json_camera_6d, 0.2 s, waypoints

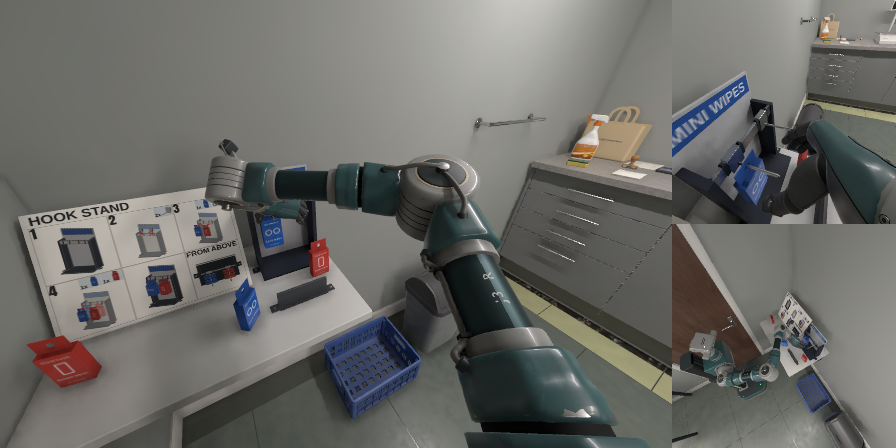R -150 -23 611, -30 43 85, 87 -25 43, 78, tips 15 0 124, 21 93 125, 4 93 125, -13 94 122, -28 95 107. Base. Head -24 30. Camera 509, 0 -86 -50
{"arm": {"position": [-0.150, -0.023, 0.611], "rotation": [-0.402, -0.865, 0.299, 0.866, -0.252, 0.432], "gripper": 0.078, "thumb": [0.015, 0.000, 0.124], "index": [0.021, 0.093, 0.125], "middle": [0.004, 0.093, 0.125], "ring": [-0.013, 0.094, 0.122], "little": [-0.028, 0.095, 0.107]}, "base": [0.000, 0.000, 0.000], "head": [-0.420, 0.525]}

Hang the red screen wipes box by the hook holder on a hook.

{"arm": {"position": [-0.100, 0.000, 0.589], "rotation": [-0.413, -0.862, 0.294, 0.857, -0.259, 0.446], "gripper": 0.078, "thumb": [0.015, 0.000, 0.124], "index": [0.021, 0.093, 0.125], "middle": [0.004, 0.094, 0.125], "ring": [-0.013, 0.094, 0.122], "little": [-0.028, 0.095, 0.108]}, "base": [0.000, 0.000, 0.000], "head": [-0.418, 0.527]}
